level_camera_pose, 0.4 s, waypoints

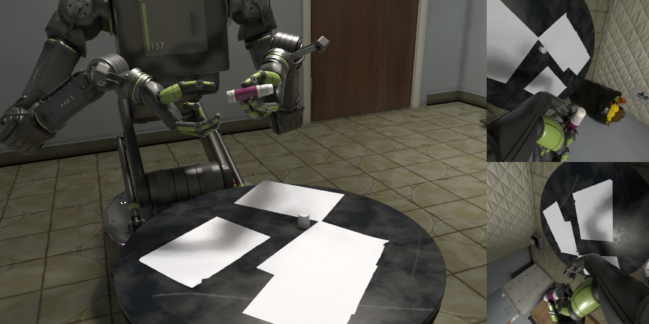R -71 206 874, 98 -18 -5, 15 94 -32, 45, tips 15 17 124, 23 77 126, 6 77 125, -10 40 66, -22 39 60. L -1 195 882, -59 -19 -78, -11 -94 32, 16, tips 16 -31 124, 25 -61 126, 8 -62 125, -10 -43 56, -22 -42 51. Camera 869, -2 35 94, 100 5 0
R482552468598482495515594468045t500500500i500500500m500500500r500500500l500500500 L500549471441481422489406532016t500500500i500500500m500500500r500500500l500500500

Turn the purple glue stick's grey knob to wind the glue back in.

R486550469599485495516589543046l500500499 L500549470441481422489406532001t507466484i496518493m497516492r500501500l501500501
